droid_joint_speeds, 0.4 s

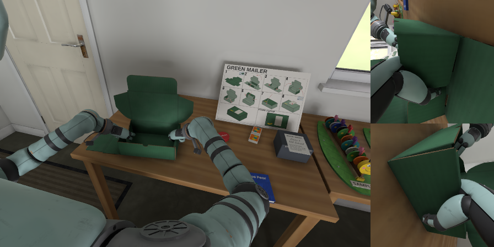R joints 59 39 -38 82 94 -62 -53, 631 -91 783, 51 8 -86, -8 100 4, 7, tips 10 31 103, 15 49 103, 4 51 104. L joints 41 34 -22 103 70 -70 -43, 591 126 784, 64 3 -77, -5 100 0, 0, tips 12 -36 102, 17 -46 105, 3 -44 103. Torso joints 155. Base. Camera 42 -263 1323, 79 19 -58, 26 -97 3

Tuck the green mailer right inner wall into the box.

[0.00, -0.01, 0.00, -0.01, 0.00, 0.00, -0.01, 0.89, -0.001, -0.005, 0.000, 0.000, 0.004, 0.000, 0.000, 0.004, 0.000, 0.00, 0.00, 0.00, 0.00, 0.00, 0.00, 0.00, 1.00, 0.000, 0.000, 0.000, 0.000, 0.000, 0.000, 0.000, 0.000, 0.000, 0.000, 0.000, 0.000, 0.000]
